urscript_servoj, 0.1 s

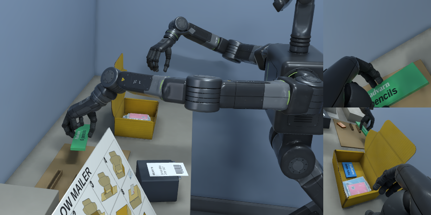R joints 65 67 -41 92 109 -74 -26, 492 -317 1023, -2 24 -97, 66 73 17, 39, tips 15 20 125, 21 74 125, 4 74 125, -12 75 121, -28 77 109. L joints 97 24 -103 58 69 -56 53, 711 190 924, 2 0 -100, -99 -15 -2, 40, tips 15 -15 124, 23 -69 125, 6 -69 125, -10 -43 56, -22 -42 51. Torso joints 263. Base. Camera 404 1346 1502, 4 -93 -37, -99 -7 8
servoj([1.1312, 1.1660, -0.7237, 1.6041, 1.9013, -1.2881, -0.4494]) # right
rq_move(151) # right
set_thumb([0.015, 0.020, 0.125]) # right
set_index([0.021, 0.074, 0.125]) # right
set_middle([0.004, 0.074, 0.125]) # right
set_ring([-0.012, 0.075, 0.121]) # right
set_little([-0.028, 0.077, 0.109]) # right
servoj([1.6979, 0.4147, -1.7903, 1.0109, 1.1968, -0.9709, 0.9287]) # left
rq_move(150) # left
set_thumb([0.015, -0.015, 0.124]) # left
set_index([0.023, -0.069, 0.125]) # left
set_middle([0.006, -0.069, 0.125]) # left
set_ring([-0.010, -0.043, 0.056]) # left
set_little([-0.022, -0.042, 0.051]) # left
set_torso([0.263])
set_base([0.000, 0.000, 0.0000])

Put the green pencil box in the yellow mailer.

servoj([1.1307, 1.1672, -0.7233, 1.6057, 1.9019, -1.2874, -0.4491]) # right
rq_move(150) # right
set_ring([-0.012, 0.076, 0.121]) # right
set_little([-0.028, 0.078, 0.109]) # right
servoj([1.7105, 0.4379, -1.7955, 1.0789, 1.1781, -0.9880, 0.9702]) # left
rq_move(189) # left
set_thumb([0.016, -0.033, 0.121]) # left
set_index([0.022, -0.060, 0.123]) # left
set_middle([0.006, -0.061, 0.122]) # left
set_little([-0.021, -0.041, 0.051]) # left
set_base([0.000, 0.000, -0.0003])
